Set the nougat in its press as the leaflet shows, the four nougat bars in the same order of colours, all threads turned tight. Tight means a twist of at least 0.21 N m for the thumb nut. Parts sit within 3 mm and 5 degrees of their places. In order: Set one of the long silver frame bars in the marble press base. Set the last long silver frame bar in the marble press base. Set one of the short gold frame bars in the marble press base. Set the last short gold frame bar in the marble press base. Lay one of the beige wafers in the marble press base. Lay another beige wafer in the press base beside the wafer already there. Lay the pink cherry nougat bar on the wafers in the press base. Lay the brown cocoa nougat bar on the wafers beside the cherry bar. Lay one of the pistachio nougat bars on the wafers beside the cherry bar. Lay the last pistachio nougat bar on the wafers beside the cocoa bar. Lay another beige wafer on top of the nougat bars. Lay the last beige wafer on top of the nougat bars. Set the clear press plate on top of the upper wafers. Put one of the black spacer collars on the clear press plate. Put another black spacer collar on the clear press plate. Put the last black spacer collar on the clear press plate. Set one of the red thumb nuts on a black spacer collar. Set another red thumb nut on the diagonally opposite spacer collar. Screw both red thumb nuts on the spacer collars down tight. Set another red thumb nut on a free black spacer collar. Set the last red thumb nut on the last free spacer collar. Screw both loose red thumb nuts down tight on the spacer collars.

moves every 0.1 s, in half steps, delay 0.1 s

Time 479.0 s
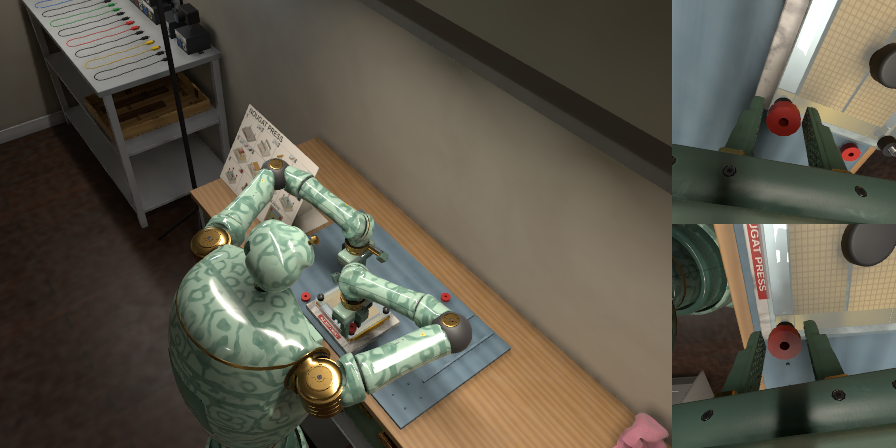C546 R514859494499600500563501578039e567791446 L518860542500600500437500422039e459793582

R498500500502378498500 L498498498500378500500
R498498498502378498500e500544500 L498498500498380500500
R498498498500382498500 L500500500498384500500
R500500500500402500500 L500500500500402500500
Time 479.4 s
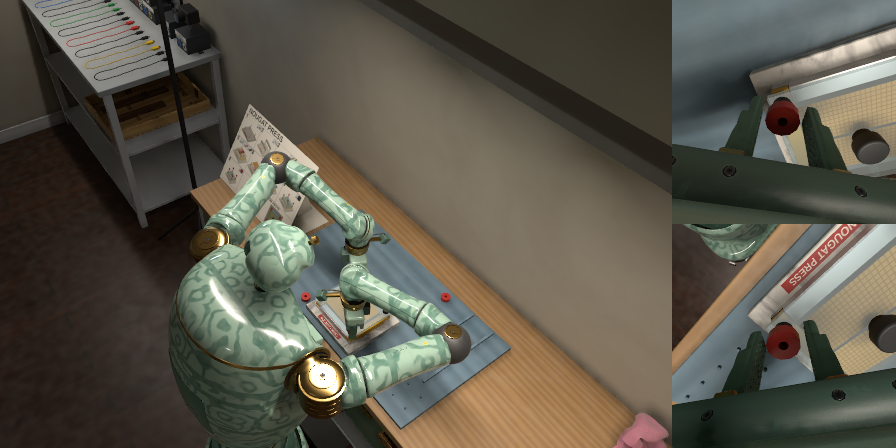C546 R514859494499600500479499598039e568801445 L518860541500600500520500402039e460785581

R500500500500434500479 L500498498500434500479
R500500498500486500500 L498498498500486500500
R498498500500538500500 L500498498500538500500
R498498500500582500500e500474502 L500498498500582500500
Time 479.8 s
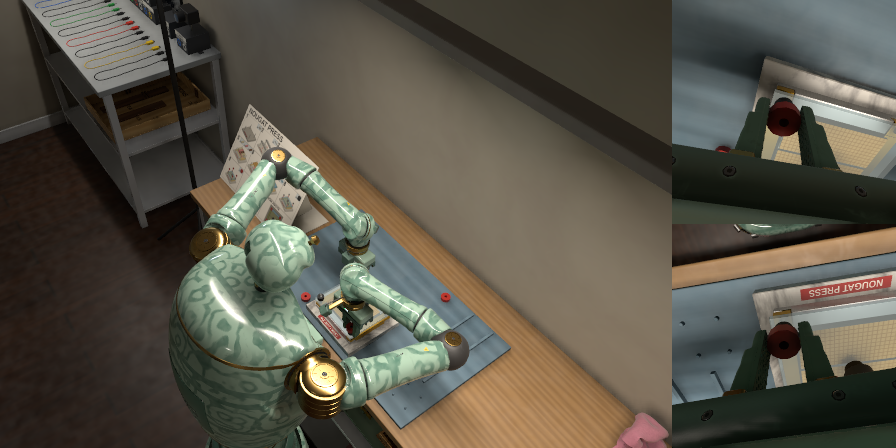C546 R515859494499600500436499577029e568806445 L518860542500600500563500422028e461781579

R498498500500610500500 L500498498500610500500
R498498500500622500500 L500498498500622500500
R498498500500622500500 L500498498500624500500
R498498500500622500500e498460502 L500498498500624500500
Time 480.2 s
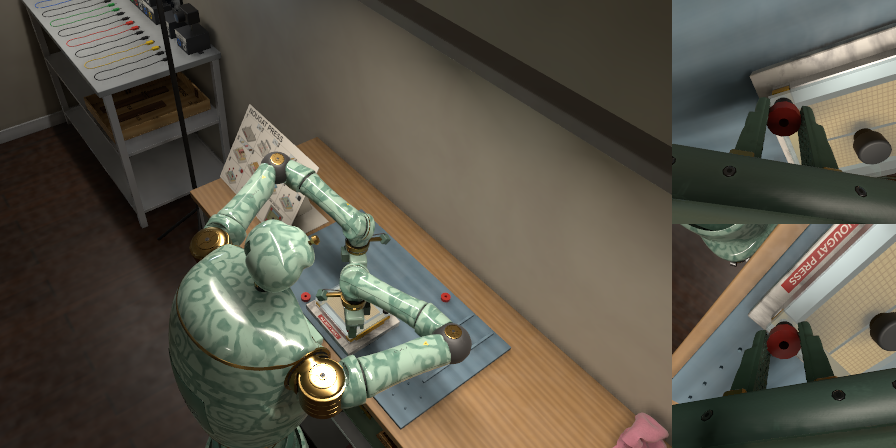C546 R515859494499600500503500600029e568798445 L518860542500600500497500400028e460788581

R498498500500622500500 L500498498500624500500
R498498500500622502500 L500498498500624500500
R498498500500622502500 L500498500500624500500
R498498500500622502500 L500498500500624500500
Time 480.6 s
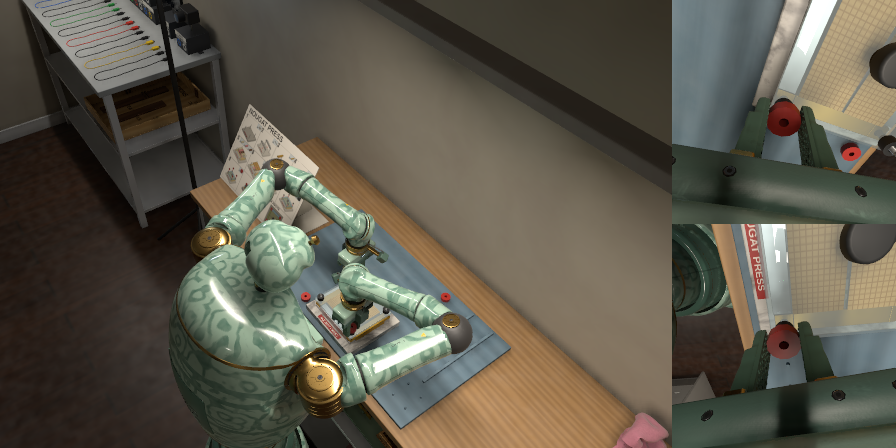C546 R514859494499600500579500561029e567790446 L518860541500600500421500439028e459795583

R498498500500622502500 L500498500500624500500
R498498500500622502500e487462506 L500498500502624500500
R498498500500622502500 L500498500502624500500
R500498500500622502500 L500498500500622500500e498542498
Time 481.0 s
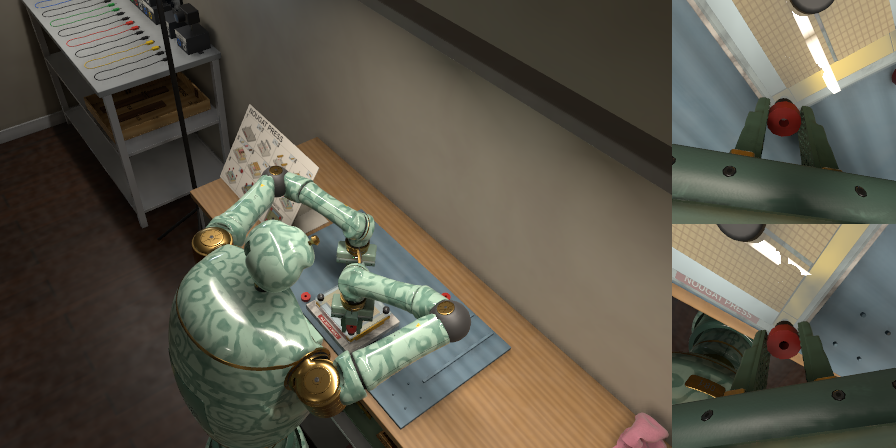C546 R514859494500600500597500477029e564780447 L518860541500600500403500524028e459802583

R500498500500618502500 L500498500500618500500
R500498500500598502500 L500498500500598500500
R500498500500572500500 L500498500500572500500
R500498500500540500500 L500498500500538500500
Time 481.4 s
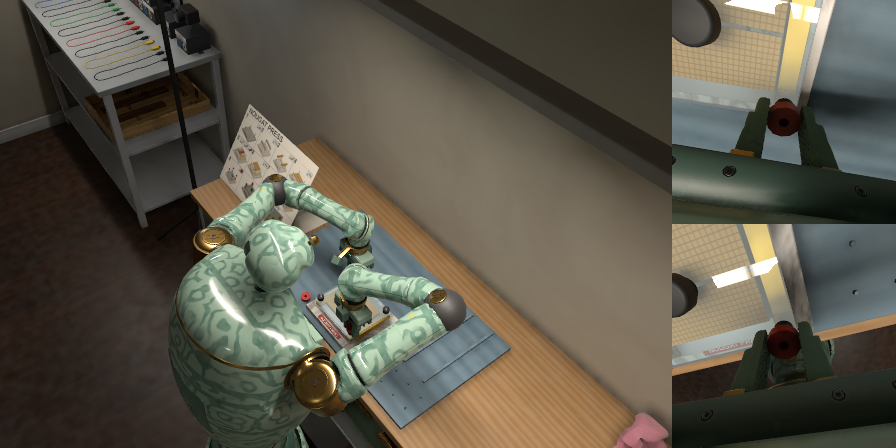C546 R514859494499600500550501413029e561771448 L518860541500600500451500587028e459810582

L500498500500514498500
hold
L500498500500500500500
hold
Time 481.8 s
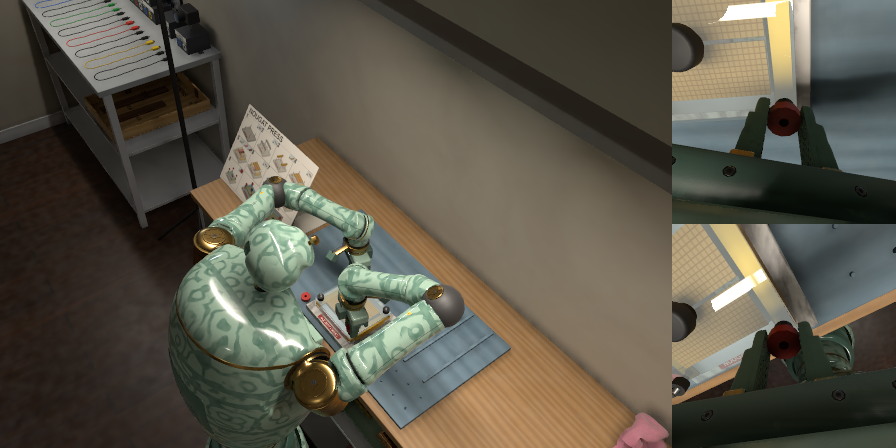C546 R514859494499600500533500406029e560769449 L518860541500600500468500595028e458811582

hold
R500498500500476500511 L500498500500474500511
R500498500500446500500 L500498500500446500500
R500498500500414500500 L500498498500414500500
R498498498500392500500e521546494 L500498498500392500500
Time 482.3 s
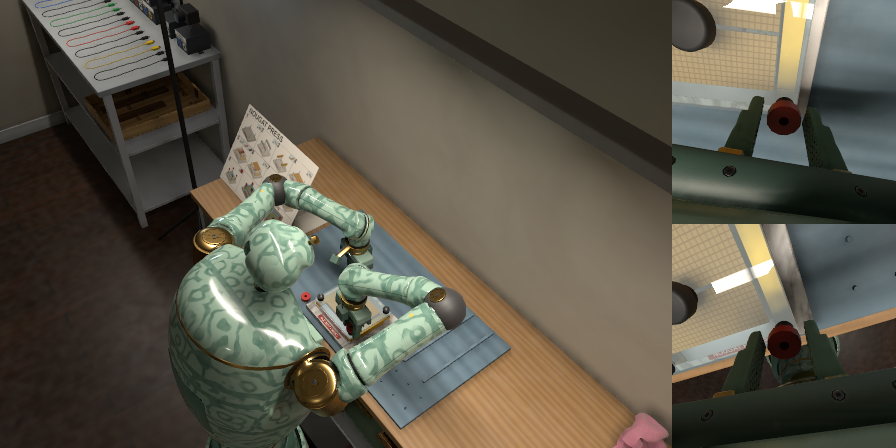C546 R515859494499600500556501417040e561771448 L518860542500600500444500583039e458809583

R498500498500380498500 L500498500500380500500
R500500500500378498500 L500500500498378500500
R500500500500378500500 L498498500498378500500
R498500500500378500500 L498498500500378500500
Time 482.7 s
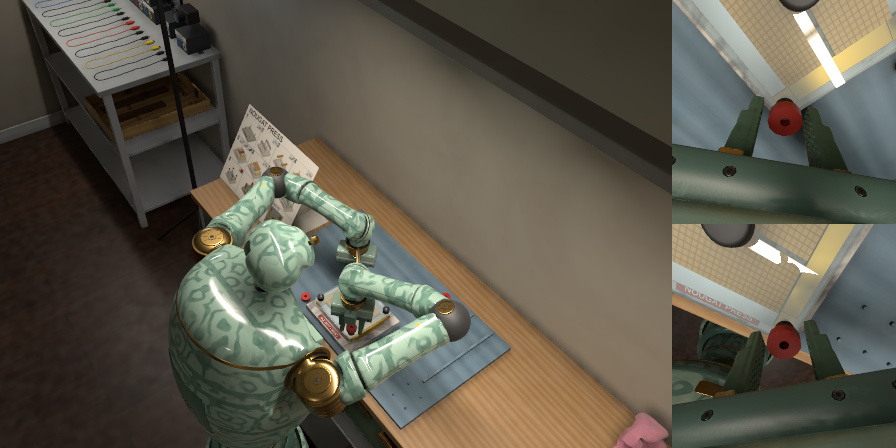C546 R514859494499600500599501489040e565780447 L518860542500600500401500511039e459802583

R498500498502378500500e511548495 L500498498500378500500
R498500498502376498500 L500498498500378500500
R500500500500378498500 L500498498500378500500
R500498500500378498500 L498498498500378500500e502472496
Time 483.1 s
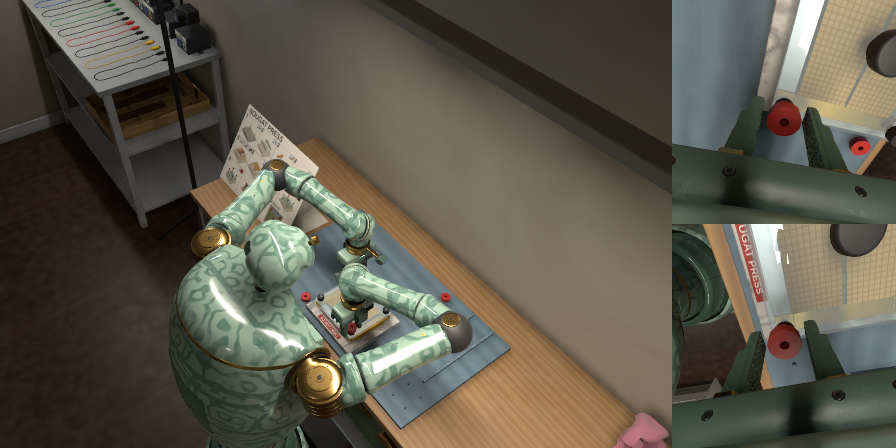C546 R514859494499600500571500571040e567790446 L518860542500600500429500430039e459795583

R498498500500378500500e506548495 L498498500498378498500
R498500498500378500500 L500500498498378498500
R498500498500378500500 L500500498498378500500
R500500500502382498500 L500498500500382500500
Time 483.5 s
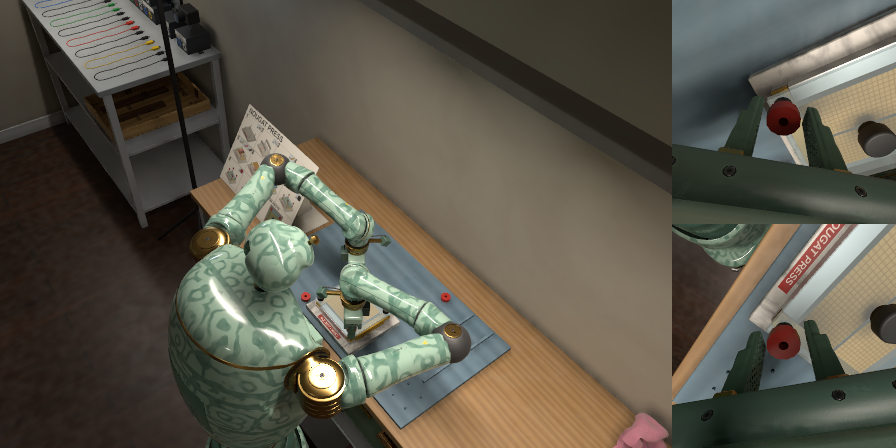C546 R514859494499600500490500599040e568799445 L518860541501600500510500400039e460789582

R500500500502404498500e498538500 L498498500500402500500
R498500500500434500479 L498498500500432500479
R498500500500486500500 L500498500500488500500
R500498500500538500500 L500498498500538500500
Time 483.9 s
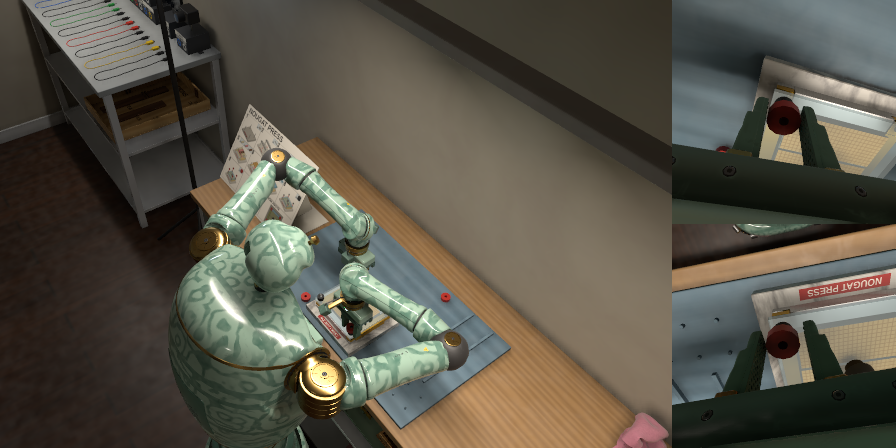C546 R515859494499600500435500576028e568807445 L518860542500600500565500424028e461782580

R496500500500582500500 L500498498500582500500
R496500500500610500500e502462502 L500498498500610500500
R496498500500622502500 L500498498500624500500
R496498500500624502500 L500498498500626500500
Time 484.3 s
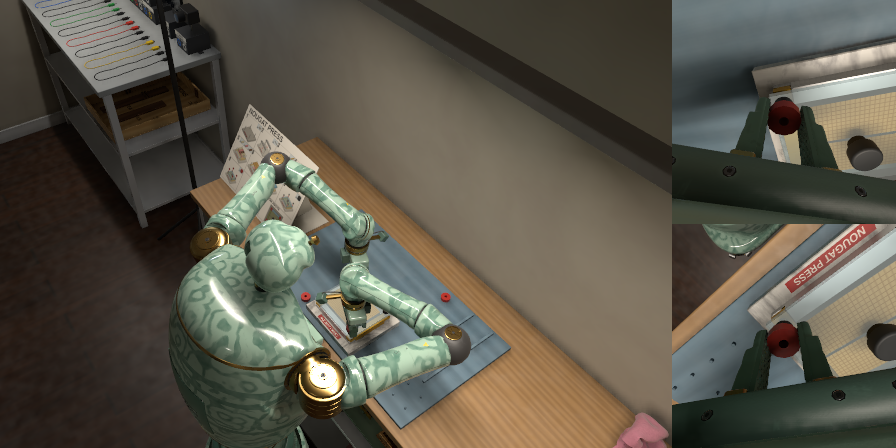C546 R515859494500600500491500600027e568801445 L518860542500600500509500400028e460787581

R496498500500624502500 L500498498500624500500
R496498500500626502500e492456505 L500498498500624500500
R496498500500626502500 L500498498500624500500
R496498502500626502500 L500498498500626500500
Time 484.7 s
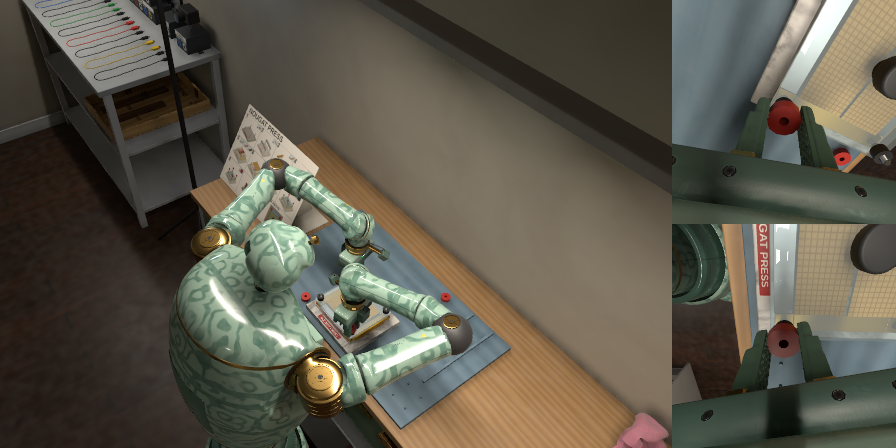C546 R515859494500600500571500570027e567791446 L518860542500600500429500430028e459794583

R496498502500626500500e492460505 L500498498500626500500
R498498502500626500500 L500498498500626500500
R498498502500626502500 L500498498500626500500
R498498502500626502500 L500498500500626498500
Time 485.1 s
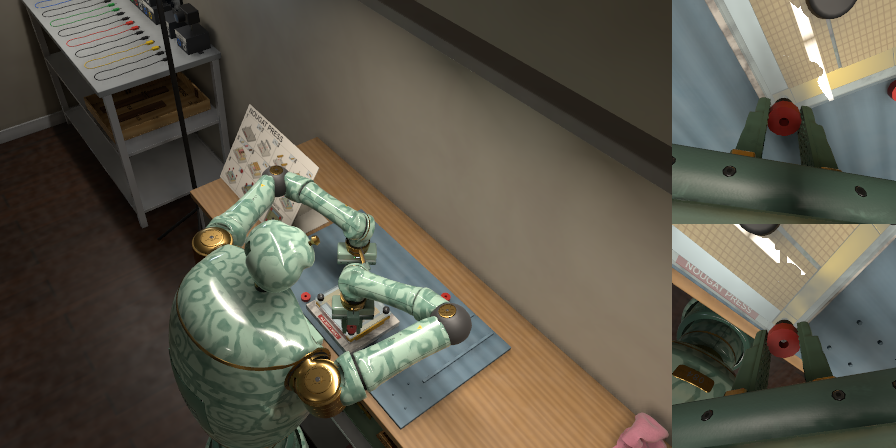C546 R514859494500600500599500489027e565783447 L518860541500600500401500512027e459801583

R498498502500624500500 L500498500500624498500
R500498502500620500500 L500498500500618500500
R500498502502600500500 L500498500500596500500
R500498502502570500512e490476501 L500498500500568498512
